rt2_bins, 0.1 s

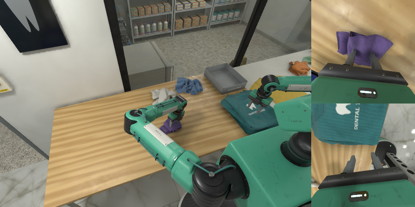R 420 -321 200, -1 0 -100, -94 -35 1, 49. L 580 137 30, -6 16 -99, 32 -93 -17, 44. Base. Camera -24 441 990, 64 -19 -74, -30 -95 -2

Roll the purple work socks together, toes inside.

0 128 128 128 128 128 128 141 128 128 128 128 128 128 162 128 128 128
